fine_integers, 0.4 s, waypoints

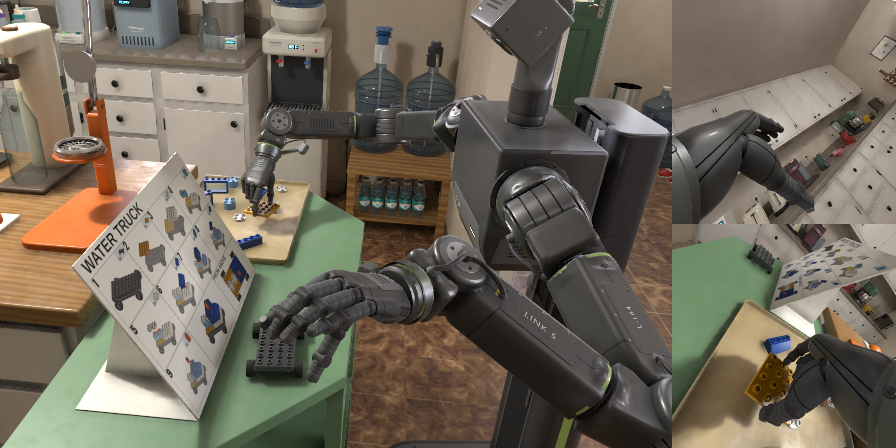R 523 -330 58, 0 1 -100, 42 91 1, 42, tips 12 1 104, 13 75 105, 5 37 61, -8 34 54, -18 33 49. L 420 517 338, 66 56 -50, -38 -32 -87, 81, tips 13 10 103, 18 -89 104, 3 -90 105, -11 -90 102, -24 -88 86. Base. Camera 410 932 690, -5 -88 -47, -100 3 4
52251,-32968,5819,6670,30688,123,4217,1244,89,10437,1261,7464,10536,516,3667,6081,-828,3365,5447,-1792,3315,4892,42013,51738,33788,-19395,8986,-5216,8060,1270,1031,10332,1772,-8903,10426,334,-8953,10525,-1053,-9009,10211,-2366,-8790,8573,0,0,0

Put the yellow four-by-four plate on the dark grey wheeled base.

47609,-18089,7757,11920,28935,21,3853,1251,291,10512,1279,7178,10548,515,3666,6070,-834,3376,5491,-1726,3316,4896,41994,51763,33779,-19402,8986,-5218,8060,1261,1028,10332,1776,-8898,10428,333,-8947,10526,-1057,-9014,10208,-2366,-8785,8576,1,12,2
